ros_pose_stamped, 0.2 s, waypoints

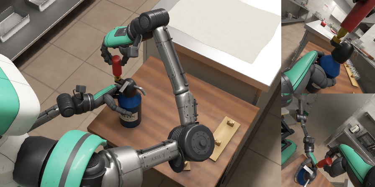R 456 -143 291, 3 3 -100, 4 100 3, 19, tips 14 30 123, 24 65 125, 6 65 125, -10 43 56, -22 42 51. L 447 -191 101, -1 -95 -31, -100 1 0, 68, tips 16 -7 124, 21 -88 125, 5 -90 125, -12 -91 121, -27 -90 109. Camera -235 -449 1135, 57 19 -80, 31 -95 0
right_pose: {position: {x: 0.4558, y: -0.1426, z: 0.2914}, orientation: {x: 0.021, y: 1.000, z: 0.014, w: 0.015}}
right_gripper: {position: 0.0194}
right_thumb: {thumb_x: 0.0144, thumb_y: 0.0305, thumb_z: 0.1234}
right_index: {index_x: 0.0238, index_y: 0.0647, index_z: 0.1247}
right_middle: {middle_x: 0.0063, middle_y: 0.0651, middle_z: 0.1250}
right_ring: {ring_x: -0.0103, ring_y: 0.0431, ring_z: 0.0561}
right_little: {little_x: -0.0217, little_y: 0.0421, little_z: 0.0512}
left_pose: {position: {x: 0.4474, y: -0.1912, z: 0.1006}, orientation: {x: 0.570, y: -0.575, z: 0.413, w: 0.416}}
left_gripper: {position: 0.0676}
left_thumb: {thumb_x: 0.0155, thumb_y: -0.0066, thumb_z: 0.1239}
left_index: {index_x: 0.0213, index_y: -0.0882, index_z: 0.1251}
left_middle: {middle_x: 0.0045, middle_y: -0.0902, middle_z: 0.1250}
left_ring: {ring_x: -0.0122, ring_y: -0.0914, ring_z: 0.1212}
left_little: {little_x: -0.0270, little_y: -0.0898, little_z: 0.1086}

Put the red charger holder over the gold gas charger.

right_pose: {position: {x: 0.4560, y: -0.1427, z: 0.2720}, orientation: {x: 0.021, y: 1.000, z: 0.015, w: 0.016}}
right_gripper: {position: 0.0038}
right_thumb: {thumb_x: 0.0194, thumb_y: 0.0667, thumb_z: 0.1064}
right_index: {index_x: 0.0213, index_y: 0.0456, index_z: 0.1177}
right_middle: {middle_x: 0.0053, middle_y: 0.0463, middle_z: 0.1162}
right_ring: {ring_x: -0.0107, ring_y: 0.0428, ring_z: 0.0555}
right_little: {little_x: -0.0211, little_y: 0.0412, little_z: 0.0520}
left_pose: {position: {x: 0.4473, y: -0.1914, z: 0.0993}, orientation: {x: 0.572, y: -0.573, z: 0.411, w: 0.419}}
left_gripper: {position: 0.0529}
left_thumb: {thumb_x: 0.0180, thumb_y: -0.0547, thumb_z: 0.1119}
left_index: {index_x: 0.0201, index_y: -0.0621, index_z: 0.1224}
left_middle: {middle_x: 0.0048, middle_y: -0.0753, middle_z: 0.1230}
left_ring: {ring_x: -0.0117, ring_y: -0.0833, ring_z: 0.1213}
left_little: {little_x: -0.0273, little_y: -0.0867, little_z: 0.1095}
